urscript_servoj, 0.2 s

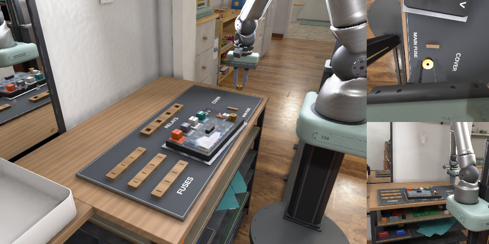R joints 72 20 -35 133 21 32 48, -46 -348 118, 0 0 -100, 15 -99 0, 22. Torso joints 481. Base. Camera 948 -71 521, -77 -41 -49, -47 88 0
servoj([1.2652, 0.3475, -0.6083, 2.3257, 0.3689, 0.5600, 0.8315])
rq_move(203)
set_torso([0.481])
set_base([0.000, 0.000, 0.0000])

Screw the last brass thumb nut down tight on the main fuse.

servoj([1.1618, 0.3337, -0.5595, 2.3279, 0.3303, 0.5548, 0.8650])
rq_move(255)
